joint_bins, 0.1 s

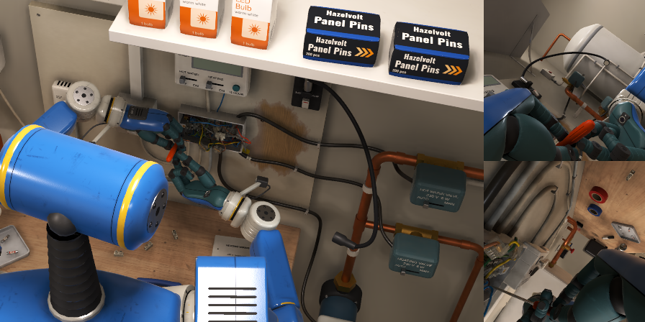R joints 17 23 -13 85 130 -55 97, 604 -84 293, 30 54 78, 14 79 -60, 0, tips 15 42 124, 17 54 126, 6 43 71. L joints 57 24 -35 68 115 -62 -73, 624 -80 301, 7 -61 -79, 13 79 -60, 0, tips 14 -41 124, 17 -54 125, 6 -44 67. Torso joints 752. Camera -591 -215 1515, 70 0 -71, 6 -100 6

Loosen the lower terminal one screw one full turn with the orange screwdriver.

128 128 128 129 128 128 128 0 128 132 126 129 125 127 128 128 128 128 128 128 129 128 128 129 0 129 123 126 128 133 126 128 128 128 128
